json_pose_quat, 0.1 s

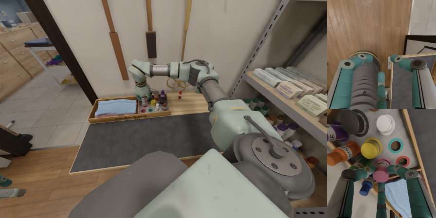R 597 -257 70, 17 -9 -98, -2 99 -10, 30, tips 0 -24 146, 20 11 147, -19 11 147. L 390 301 145, 18 1 -98, 98 1 18, 48, tips 0 32 147, 27 -16 147, -28 -16 147. Base. Head -36 46. Camera 91 -46 545, 56 -41 -72, -58 -81 0
{"right": {"position": [0.597, -0.257, 0.070], "rotation": [0.086, -0.017, 0.995, -0.048], "gripper": 0.030, "thumb": [0.000, -0.024, 0.146], "index": [0.020, 0.011, 0.147], "middle": [-0.019, 0.011, 0.147]}, "left": {"position": [0.390, 0.301, 0.145], "rotation": [0.062, 0.701, 0.708, 0.065], "gripper": 0.048, "thumb": [0.000, 0.032, 0.147], "index": [0.027, -0.016, 0.147], "middle": [-0.028, -0.016, 0.147]}, "base": [0.000, 0.000, 0.000], "head": [-0.621, 0.800]}

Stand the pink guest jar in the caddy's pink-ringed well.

{"right": {"position": [0.598, -0.257, 0.062], "gripper": 0.016, "thumb": [0.000, -0.015, 0.143], "index": [0.009, 0.005, 0.141], "middle": [-0.007, 0.005, 0.142]}, "left": {"middle": [-0.027, -0.016, 0.147]}, "base": [0.000, 0.000, 0.001]}
